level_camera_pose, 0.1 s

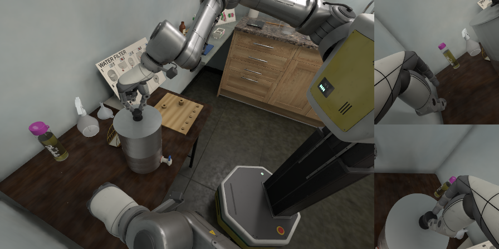R -135 389 422, 1 100 1, -96 1 -27, 4, tips 16 36 134, 17 65 135, 7 47 80, -11 44 71. L -157 487 152, -32 93 19, 80 38 -46, 16, tips 15 -28 134, 16 -74 135, 7 -46 80, -11 -44 71. Base. Camera 710, 6 73 68, 100 -9 0
R466597356501600501404501473004t500500500i500500500m500500500r500500500 L461622288468593519580538454016t500500500i500500500m500500500r500500500 B500500500

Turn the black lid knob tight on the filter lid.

R466597356500600500421500439005t500501500 L461622288468593519580537454016t500501500r500501499
